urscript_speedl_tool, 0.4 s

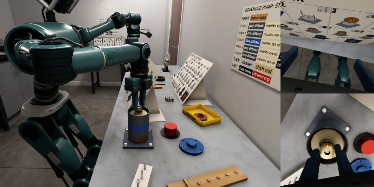R -2 292 609, 0 100 0, 64 1 76, 29. L -33 176 951, 0 100 0, 1 0 -100, 110. Base. Camera 457, 1 37 93, 100 -1 0

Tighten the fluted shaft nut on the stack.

speedl(in_tool([0.000, 0.000, 0.000, -0.01, 0.01, 0.00]), a=5) # right
rq_move(166) # right
speedl(in_tool([0.000, 0.000, 0.000, 0.00, 0.00, 0.00]), a=5) # left
rq_move(0) # left
set_base([0.000, 0.000, 0.000])
